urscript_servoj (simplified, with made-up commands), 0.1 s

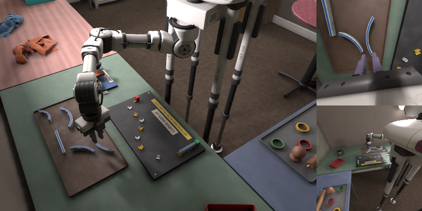R joints 43 97 -86 92 -83 94 -39, 785 27 79, 0 0 -100, -100 3 0, 18. Torso joints 609. Base. Camera 1085 566 809, -55 -46 -70, -65 76 1
servoj([0.7586, 1.7010, -1.5008, 1.6045, -1.4412, 1.6378, -0.6819])
rq_move(214)
set_torso([0.609])
set_base([0.000, 0.000, 0.0000])

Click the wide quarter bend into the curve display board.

servoj([0.7832, 1.6824, -1.5145, 1.6198, -1.4608, 1.6147, -0.6853])
set_base([0.000, 0.000, -0.0001])
